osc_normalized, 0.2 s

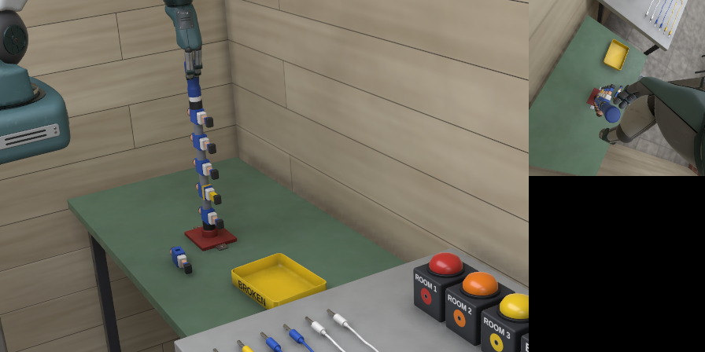R 537 261 1137, 19 57 -80, -26 -76 -60, 57, tips 15 11 124, 21 83 125, 4 84 125. Base. Camera -279 -1469 1600, 46 81 -37, 85 -52 -8

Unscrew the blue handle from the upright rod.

[-0.006, 0.000, -0.070, 0.001, -0.004, -0.452, -0.21, 0.000, 0.000, 0.000, 0.000, 0.000, 0.000, 0.000, 0.000, 0.000, 0.000, 0.000, 0.000]
